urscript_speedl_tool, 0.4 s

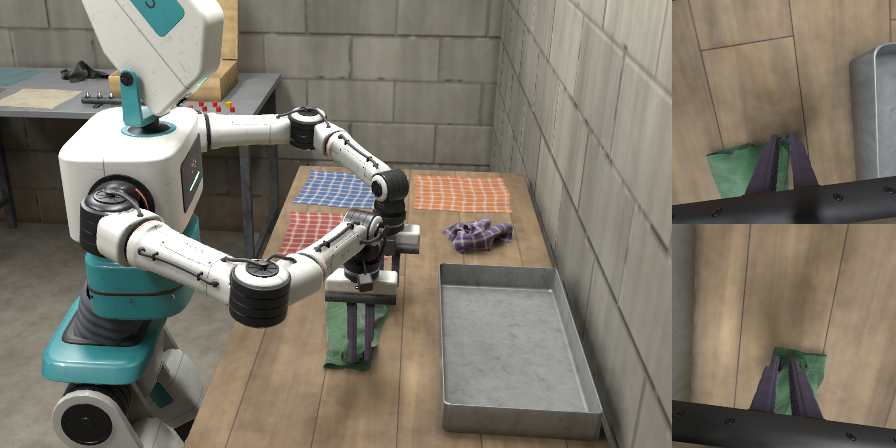R 46 846 1292, 0 100 0, -99 0 11, 16. L 109 851 1511, 0 100 0, 99 0 -10, 16. Base. Camera 876, 0 41 91, 100 0 0

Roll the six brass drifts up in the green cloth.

speedl(in_tool([0.000, -0.015, 0.001, 0.00, 0.00, 0.00]), a=5) # right
rq_move(223) # right
speedl(in_tool([0.000, 0.015, 0.000, 0.00, 0.00, 0.00]), a=5) # left
rq_move(222) # left
set_base([0.000, 0.000, 0.000])
